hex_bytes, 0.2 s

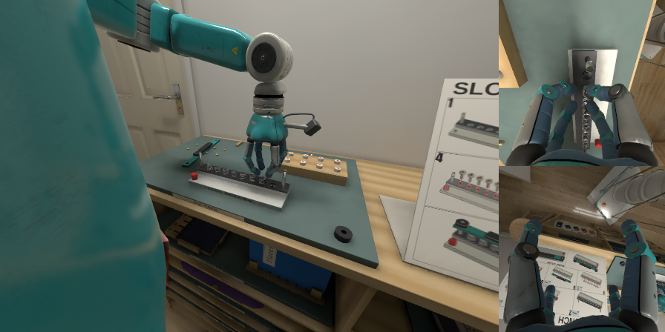R 348 -51 -52, 0 100 0, -57 0 82, 126, tips 0 -73 123, 72 0 123, 0 72 123, -72 0 123. L 36 187 337, 0 100 0, 34 0 -94, 23, tips 0 18 123, 19 0 123, 0 -18 123, -18 0 123. Base. Head 55 28. Camera 266, 0 47 88, 100 0 0

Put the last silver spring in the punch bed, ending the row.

8048007FE8008008000008008008008008008008008008008008008009FE6FE7A1800800800D15800800800800800800800800800800800800800800800800800
